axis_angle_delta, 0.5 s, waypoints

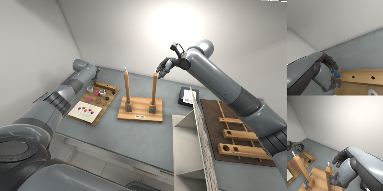R 615 91 292, -28 52 -81, 96 23 -18, 36, tips 17 21 123, 26 73 125, 6 73 124, -15 73 121. L 675 580 72, 0 -1 -100, -86 -51 1, 30, tips 17 -23 124, 26 -70 124, 6 -70 124, -13 -40 67. Base. Head 17 49. Camera 124 24 685, 63 20 -75, 30 -95 0

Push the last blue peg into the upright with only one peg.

right position: 0.0 0.0 0.0; gripper: 3.6; thumb: 0.0 -0.1 0.0; index: 0.0 -0.1 0.0; middle: 0.0 0.0 0.0; ring: 0.0 -0.1 0.0
left position: 0.0 0.0 0.0; rotation: 0.94 -0.32 -0.14 0.9; gripper: 1.4; thumb: 0.0 -0.8 0.0; index: 0.0 0.8 0.0; middle: 0.0 1.0 0.0; ring: 0.0 0.0 0.0
base: 0.0 0.0 0.0
head: 0.1 0.0
